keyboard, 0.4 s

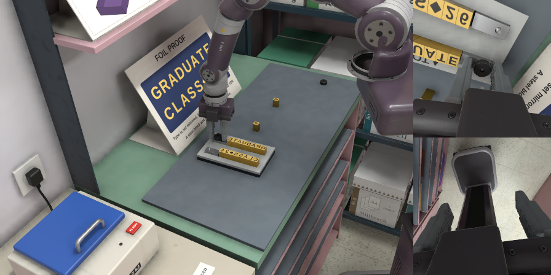R 641 630 1118, 0 100 0, 100 0 -2, 94. L -25 866 1125, -1 100 0, -95 0 30, 30. Base. Camera 1783, -4 61 79, 100 7 0

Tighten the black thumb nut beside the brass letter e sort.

L> q29 x10
